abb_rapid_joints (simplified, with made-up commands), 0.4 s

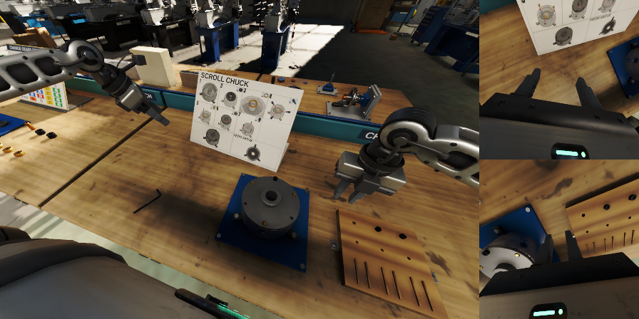R joints 73 44 -77 110 -100 95 73, 408 -166 122, -2 0 -100, -15 -99 0, 25. L joints 101 84 -99 96 -75 65 -29, 468 415 209, 40 -30 -86, -61 -80 0, 70. Torso joints 479. Base. Head 19 47. Camera 115 26 492, 65 22 -73, 32 -95 0
T_ROB_R: MoveAbsJ [73.0,44.4,-77.3,110.2,-100.1,95.0,72.6], v10, fine, tool0;
T_ROB_R: g_MoveTo 25.0;
T_ROB_L: MoveAbsJ [101.0,84.3,-98.9,96.0,-74.9,64.8,-28.7], v10, fine, tool0;
T_ROB_L: g_MoveTo 70.0;
Set_torso [479.1];
Set_base [0.0,0.0,0.0];
Set_head [18.7,47.0];

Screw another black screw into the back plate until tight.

T_ROB_R: MoveAbsJ [71.0,57.3,-78.0,112.4,-100.3,90.7,33.6], v200, fine, tool0;
T_ROB_L: MoveAbsJ [101.0,84.3,-98.9,96.0,-74.9,64.8,-28.6], v10, fine, tool0;
Set_base [0.2,0.1,0.0];
Set_head [18.7,46.9];
